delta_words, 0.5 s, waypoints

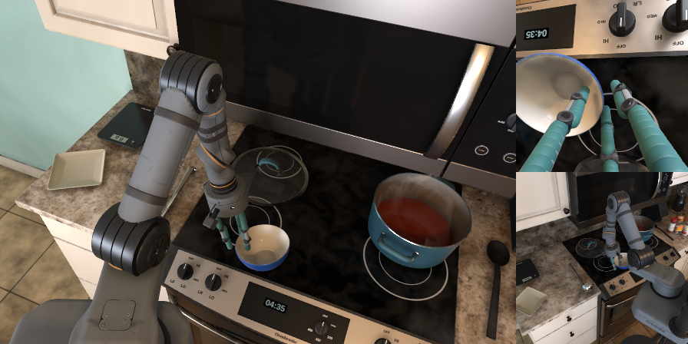R -20 921 600, 18 97 -14, -94 13 -33, 42. Base. Camera 971, 2 73 68, 100 -3 0

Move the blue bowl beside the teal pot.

R left 5 down 4 near 8 tipnear 3 ccw 8 tipright 3 open 1 B500500500
